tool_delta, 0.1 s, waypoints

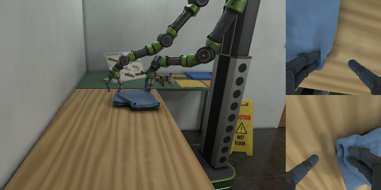R -198 452 1363, 1 96 -26, 100 -4 -9, 56, tips 0 -37 145, 12 36 147, -12 36 146. L 51 444 1428, -21 98 0, -23 -4 97, 56, tips 0 37 145, 12 -36 147, -12 -36 147. Base. Camera 1312, 1 33 94, 100 -4 0

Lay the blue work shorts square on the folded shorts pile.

R499486495505499502501t500500500i500500500m500500500 L501511495495499499501t500500500i500499500m500501500 B500500500
